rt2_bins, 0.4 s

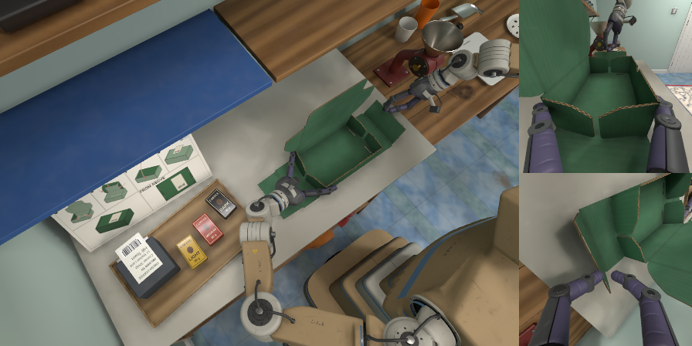R 507 -209 924, 28 54 -79, 35 71 61, 10, tips 0 -11 143, 0 16 146. L 482 114 901, 12 -96 -24, -99 -12 0, 126, tips 0 76 145, 0 -93 138. Base. Camera 249 485 1874, 31 -22 -93, -57 -82 0

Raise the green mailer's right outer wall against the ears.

0 127 121 135 129 129 122 229 128 126 129 128 128 128 128 129 128 128 128 128 0 128 128 128 128 128 128 128 128 128
